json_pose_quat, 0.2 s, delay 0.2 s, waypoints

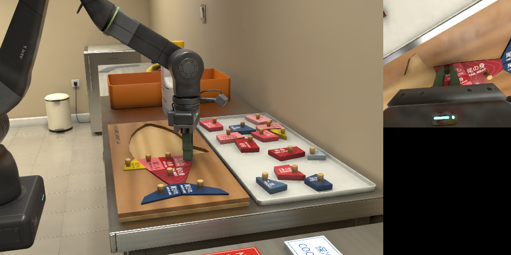R 556 -69 42, 0 0 -100, -36 -93 0, 12. Base. Camera 372 -1033 417, 19 94 -30, 98 -20 -2
{"arm": {"position": [0.556, -0.069, 0.042], "rotation": [0.002, 0.984, -0.181, 0.000], "gripper": 0.012}, "base": [0.000, 0.000, 0.000]}

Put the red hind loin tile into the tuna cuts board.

{"arm": {"position": [0.556, -0.069, 0.040], "rotation": [0.002, 0.984, -0.177, -0.001], "gripper": 0.027}, "base": [0.000, 0.000, 0.001]}
